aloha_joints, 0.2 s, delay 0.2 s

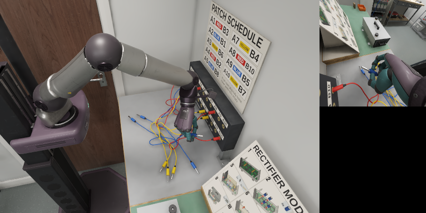R joints 29 51 35 82 119 -76 -13, 587 -169 176, 33 -10 -94, -68 -72 -17, 1, tips 17 35 106, 22 58 108, 6 45 62, -10 43 56, -22 42 51. Torso joints 804. Base. Camera 346 -642 836, 15 71 -69, 98 -22 -1
[0.501, 0.896, 0.617, 1.438, 2.082, -1.324, -0.227, 0.01, 0.017, 0.035, 0.106, 0.022, 0.058, 0.108, 0.006, 0.045, 0.062, -0.010, 0.043, 0.056, -0.022, 0.042, 0.051, 0.804, 0.000, 0.000, 0.000]

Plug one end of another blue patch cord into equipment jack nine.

[0.556, 0.790, 0.705, 1.554, 1.918, -1.115, -0.587, 0.00, 0.020, 0.051, 0.096, 0.022, 0.041, 0.097, 0.006, 0.045, 0.063, -0.011, 0.042, 0.056, -0.021, 0.041, 0.051, 0.804, 0.000, 0.000, 0.000]
